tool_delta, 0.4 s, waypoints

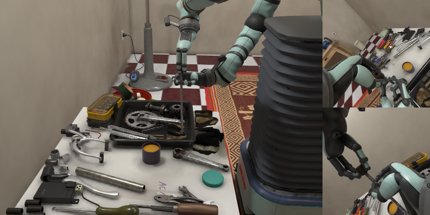R 57 364 855, -44 0 -90, -90 0 44, 0, tips 16 29 90, 16 44 91, 5 38 53. L 64 314 861, 0 100 0, 18 0 98, 15, tips 12 -24 105, 18 -55 106, 3 -49 105. Camera 969, 0 46 89, 100 0 0

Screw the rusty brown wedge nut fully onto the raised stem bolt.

R500500500500500500501t501509496i502492495m500500500 L500500500500500500518t500510499i500491499m500487500
